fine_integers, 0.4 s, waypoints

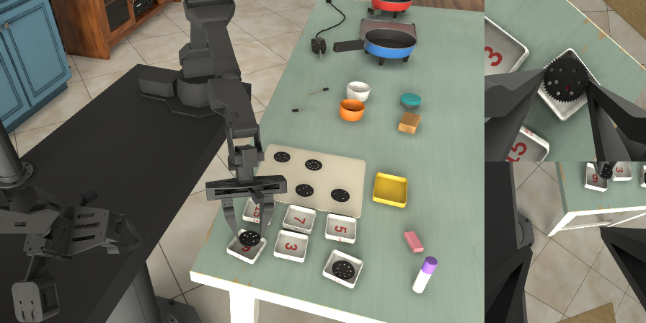R 230 -173 153, 30 50 -81, 91 11 40, 66. L 378 4 43, 21 -40 -89, -88 -47 0, 41. Camera 535 -461 635, -26 72 -64, 94 34 0
23019,-17323,15332,-18207,-22710,-9279,6600,37787,434,4261,24323,-14599,5854,4092

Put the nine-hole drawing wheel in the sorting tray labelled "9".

22997,-17317,15318,-18219,-22688,-9301,6600,37618,287,3685,24508,-14627,5645,3811
